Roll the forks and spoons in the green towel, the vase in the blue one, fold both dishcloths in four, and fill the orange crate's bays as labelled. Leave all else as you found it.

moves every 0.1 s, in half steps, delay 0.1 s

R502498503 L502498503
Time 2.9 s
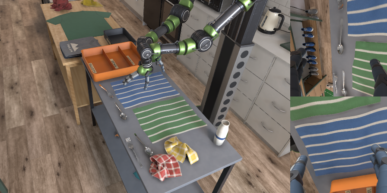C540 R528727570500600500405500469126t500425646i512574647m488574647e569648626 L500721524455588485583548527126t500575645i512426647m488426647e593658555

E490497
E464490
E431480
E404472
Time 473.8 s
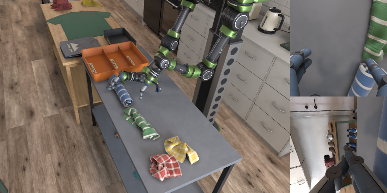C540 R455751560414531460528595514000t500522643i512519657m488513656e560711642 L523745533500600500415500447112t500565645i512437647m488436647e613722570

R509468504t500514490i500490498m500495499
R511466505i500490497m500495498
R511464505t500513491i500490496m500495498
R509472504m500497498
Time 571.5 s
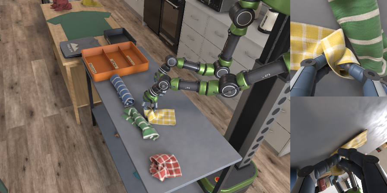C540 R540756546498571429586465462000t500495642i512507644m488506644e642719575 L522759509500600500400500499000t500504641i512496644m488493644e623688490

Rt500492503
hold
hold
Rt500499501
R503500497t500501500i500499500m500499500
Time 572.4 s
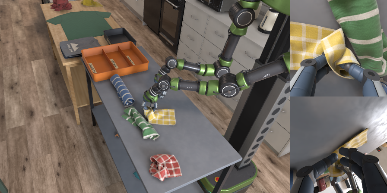C540 R540757543498571429585465462002t500490644i512509646m488509646e643719575 L522759510500600500400500499000t500504641i512496644m488493644e623688490

R506512452t500498501i500501501
R504514451m500502501
R504514451 L503498499
R504514451
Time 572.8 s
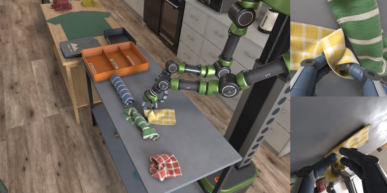C540 R540760534498571429585465462004t500489645i512510647m488510646e643719574 L522759510500600500400500499000t500504641i512496644m488493644e623688490

R504512456
R504512460
R505512469
R504512476
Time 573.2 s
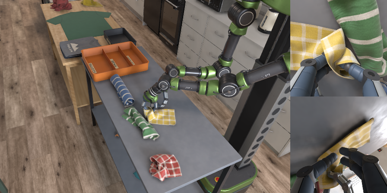C540 R541763527498571429585465462004t500489645i512510647m488510646e643719574 L522759509500600500400500499000t500504641i512496644m488493644e623688490

R503512484
R502512490
R503512493
R502512495
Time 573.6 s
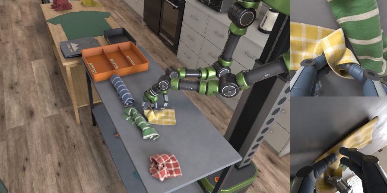C540 R541765524498571429585465462004t500489645i512510647m488510646e642719574 L522759509500600500400500499000t500504641i512496644m488493644e623688490

R502510495 L505496498
R502510495 L507494499501502503500
L511492500499502506500
R503504497 L515488500500502511500
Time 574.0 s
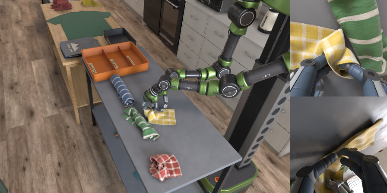C540 R541767523498571429585465462004t500489645i512510647m488510646e642719573 L522758509499600500400499500000t500504641i512496644m488493644e624689490

L520486500499502513500
L522482499501502513500
L522482499500502515500
L524482500501502518500
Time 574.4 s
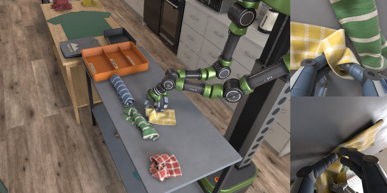C540 R541768523498571429586465462004t500489645i512510647m488510646e642719573 L525756510491600500400491501000t500504641i512496644m488493644e631695489

L526484501501502518500
L530486500500502520500
L533486499500502520500
L536488498501502522500
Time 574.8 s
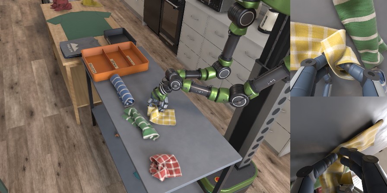C540 R541768523498571429586465462004t500489645i512510647m488510646e642719573 L529753510480598500402480502000t500504641i512496644m488493644e640703487

Rt500499501 L536490498501502522500
L535492500501502522500
L535496500501500522500
L535500500501500522500
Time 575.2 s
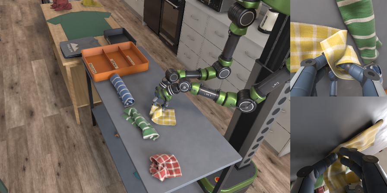C540 R541768523498571429586465462004t500489646i512510647m488510646e642719573 L535751510467594501406467503000t500504641i512496644m488493644e652710485

L536506498501500522500
L536508498500500524500
L536510498500500524500
L533510499501500522500
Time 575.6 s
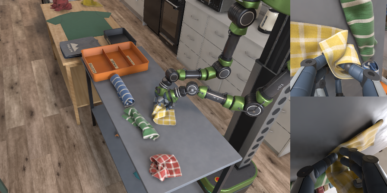C540 R541768523498571429586465462004t500489646i512510647m488510646e642719573 L540752510454589501411454503000t500504641i512496644m488493644e663714482

L531512499500500520500
L529514500500500520500
L527516499500500520500
L527518499500500520500
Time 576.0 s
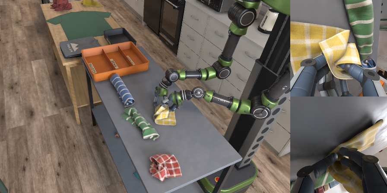C540 R541768523498571429586465462004t500489646i512510647m488510646e642719573 L545755510443582501418443502000t500504641i512496644m488493644e672717480

L527520499500500520500
L524518500501502518500
L517512501501502513500
hold
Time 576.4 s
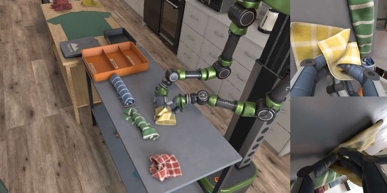C540 R541768523498571429586465462004t500489646i512510647m488510646e642719573 L549758510434575502425434503000t500504641i512496644m488493644e679718478

L504500500
hold
hold
Rt500498500
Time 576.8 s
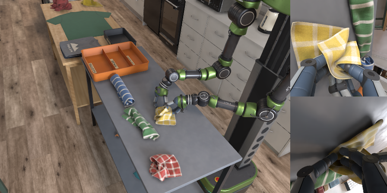C540 R541768523498571429586465462004t500489646i512510647m488510646e642719573 L550758510433574502426433503000t500504641i512496644m488493644e681719477

hold
L505502498500500504500
L510504498501500513500
L516508498501500522500
L518510499501500527500
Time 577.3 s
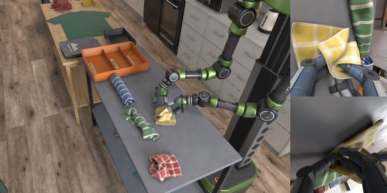C540 R541768523498571429586465462004t500489645i512510647m488510646e642719573 L550759509431572502428431503000t500504641i512496644m488493644e682719477

L515506500500500524500t500483490i500515492m500517492
L506500501t500493497i500506497m500509497
Rt500499501 L499494502501502507500t500508503i500493501m500495501
L497492501t500513505i500489502m500491502
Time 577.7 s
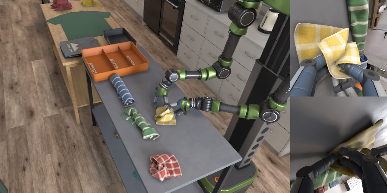C540 R541768523498571429586465462004t500489645i512510647m488510646e642719573 L552760509421562502438421502000t500504641i512495644m488493645e685719476

L496492498t500518505i500485502m500486502
L496492498
L496492498t500508501i500492501m500492501
L497490501t500505500i500494500m500495500
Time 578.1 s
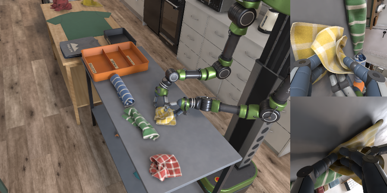C540 R541768523498571429586465462004t500489646i512510647m488510646e642719573 L551759509421561503439421502021t500520646i512482647m488482647e684719476

L497492501
Li500498500
hold
hold
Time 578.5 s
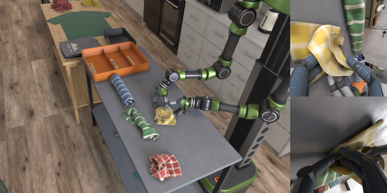C540 R541768523498571429586465462004t500489646i512510647m488510646e642719573 L551758509421561503439421502031t500525646i512476647m488477647e684719476

L503498499
hold
Lt500502500i500499500m500498500
L508502497
L516504494
L522506490
L525506489
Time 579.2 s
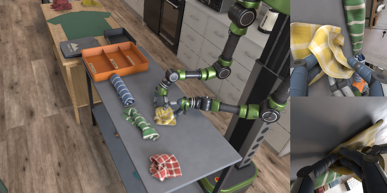C540 R541768523498571429586465462004t500489646i512510647m488510646e642719573 L551758509421561503439421502034t500526646i512475647m488475647e685719476

L524506491
L524506491
L524506491
Rt500498500 L524504491t500501500i500498500m500499500
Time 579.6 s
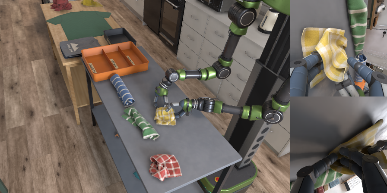C540 R541768523498571429586465462004t500489646i512510647m488510646e642719573 L555759507421561503439421502035t500527646i512475647m488475647e689719474

R502498501 L524504491
L526504490
R501496503 L526502490
L526500490
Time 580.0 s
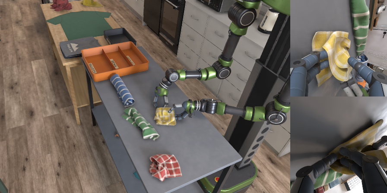C540 R541768523498571429586465462005t500488645i512510647m488510646e642719573 L560760506421561503439421502037t500527646i512474647m488474647e692719473

R501496503 L526502490
R501494503t500501500 L526502490
R503494503 L526500490
R502496505 L528500491t500501500i500499500m500498500
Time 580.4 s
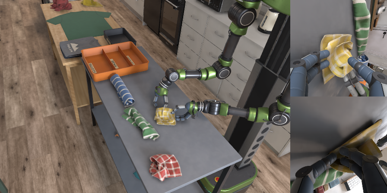C540 R541767524498571429586465462006t500487645i512510647m488510646e642719573 L564761504421561503439421502037t500528646i512473647m488474647e697719471

R504496511t500501500 L526496492
R502496514 L524494491
R503498519 L521494492
R502498521 L521492492
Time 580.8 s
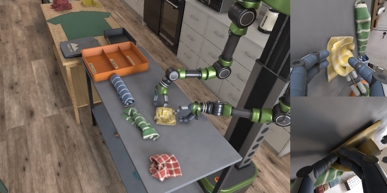C540 R541767525497571429586465462004t500489645i512510647m488510646e643719574 L568760502421561503439421502039t500528646i512473647m488472647e701719470

R502498521 L521492492
R502496521 L522492490
R504494521502498501500 L518490488501498498500
R504492521504496502500t500496500i500504500m500504500 L515488487502496495500t500503500i500497500m500497500
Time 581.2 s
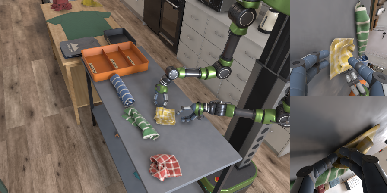C540 R541766529498571429585465462004t500489645i512510647m488510646e643719574 L572759500421561503439421502039t500528646i512473647m488472647e705718468

R504486521507490503500t500487500i500513500m500513500 L506482485506492487500t500504500i500496500
R503480519511486505500t500479500i500521500m500521500 L501478483508488482500
R501474518514482508500t500483500 L496474481509484475500
R503470517517480510500i500511500 L492472479510482472500
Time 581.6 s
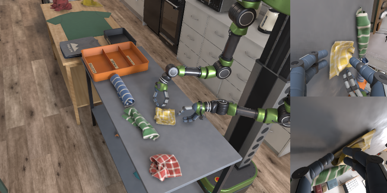C540 R542764532500573432588468465026t500478646i512520647m488520646e643719574 L573757498425566501434425497045t500532646i512469647m488470647e706718468

R503466517519478511500 L491472481512482468500
R503466517520478509500 L491472481513484466500
R503466517517478510500 L491472481513484466500
R503468517517478510500 L492472479513484466500
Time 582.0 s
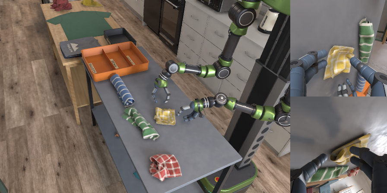C540 R542759536503581441594477473046t500468646i512531647m488531646e642719574 L571752494438579499422439484046t500532646i512469647m488469647e702719470

R503468517517476510500 L490472478515482467500
R503468517520476509500 L490472478515482467500
R503468517520478509500 L490472478512482468500
R503468517520478509500 L490472478512482468500
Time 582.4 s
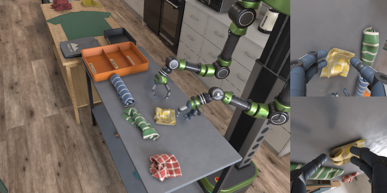C540 R542754539506587451598485485046t500468646i512531647m488531646e640719574 L570748490456590500414458471046t500532646i512469647m488469647e692719473

R503466517517478510500 L488470477512482468500
R504468515517478510500 L490472478511482470500
R504478511512484508500 L494480484510488478500
L499490493505494489500
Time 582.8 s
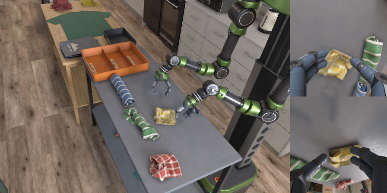C540 R542748542507592462600492497047t500468646i512531647m488531646e639719573 L568743486473596504412477459046t500532646i512469647m488469647e679719476

hold
hold
hold
hold
